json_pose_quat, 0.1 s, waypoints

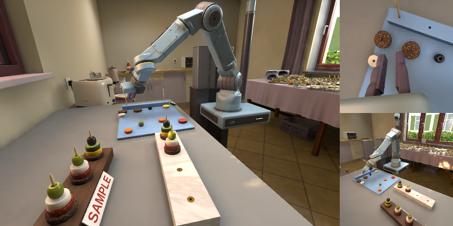R 96 -572 101, -54 -33 -77, -53 85 0, 16. Camera 903 -577 269, -92 22 -32, 24 97 -4
{"arm": {"position": [0.096, -0.572, 0.101], "rotation": [0.323, 0.259, -0.906, 0.091], "gripper": 0.016}}

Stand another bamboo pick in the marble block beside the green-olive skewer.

{"arm": {"position": [0.035, -0.589, 0.093], "rotation": [0.304, 0.252, -0.915, 0.085]}}
